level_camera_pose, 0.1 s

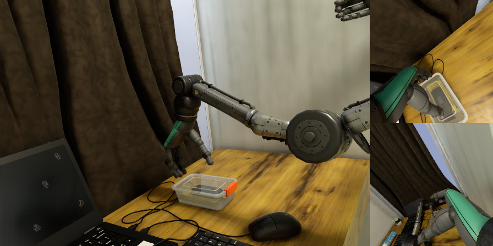R 438 -79 762, -76 31 -57, -63 -11 77, 96, tips 15 -12 123, 21 106 124, 4 106 125, -13 107 122, -28 104 102. L -9 281 778, 31 92 -22, 75 -38 -54, 87, tips 15 4 124, 21 -97 125, 4 -98 125, -13 -98 122, -27 -95 107. Camera 368, -3 20 98, 99 13 0
R610480440424531443437489577096t500500500i500500500m500500500r500500500l500500500 L498570445531592478575462446087t500500500i500500500m500500500r500500500l500500500

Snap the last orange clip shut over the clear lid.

L498571445531593478575462446087i500499500l499497499
